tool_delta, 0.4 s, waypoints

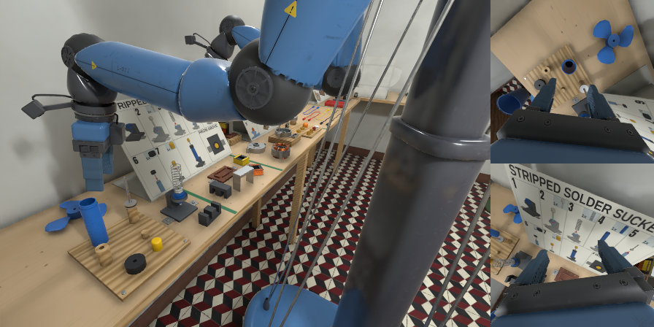R -164 144 776, -57 82 6, -4 -11 99, 94. L -291 244 424, -16 99 -3, -22 0 98, 60. Base. Camera 413, 1 44 90, 100 -2 0

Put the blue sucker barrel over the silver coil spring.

R500500500 L529488524502482479500 B500500500
